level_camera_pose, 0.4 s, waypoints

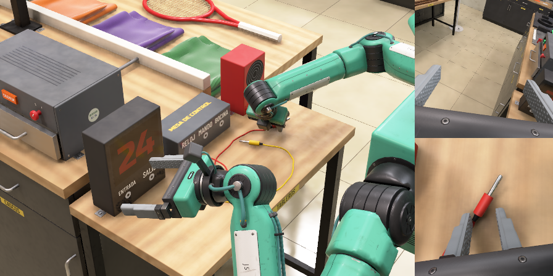R 174 1170 1597, 25 83 50, 90 0 -44, 32. L -129 780 891, -89 29 36, 35 -9 93, 110. Base. Camera 2040, -1 60 80, 100 2 0
R544793649525583550590500456032 L468695473411529536535491593110 B500500500

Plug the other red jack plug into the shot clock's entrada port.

R544793650525583550590499456032
